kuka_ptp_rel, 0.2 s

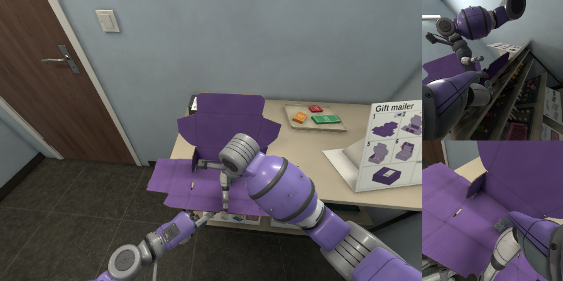R joints 54 17 -51 108 25 -105 56, 408 -19 858, -38 0 -93, 93 -1 -38, 96, tips 17 -31 114, 21 105 125, 4 106 124, -12 107 122. L joints -8 20 -12 111 91 -27 -95, 327 65 778, 49 -36 -79, -48 64 -59, 0, tips 30 -83 88, 28 -135 105, 5 -40 64, -10 -38 59. Torso joints 468. Base. Camera 148 7 1358, 70 6 -71, 9 -100 0

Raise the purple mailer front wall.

R: PTP_REL {A1 0.01, A2 0.03, A3 0.02, A4 0.17, A5 0.00, A6 -0.09, A7 0.05}
R: SET_middle({middle_x 0.4, middle_y -2.8, middle_z 0.8})
L: PTP_REL {A1 2.63, A2 0.82, A3 1.28, A4 6.88, A5 -23.82, A6 -7.02, A7 26.82}
L: GRIP(0.1)
L: SET_index({index_x -4.1, index_y -1.0, index_z -1.8})
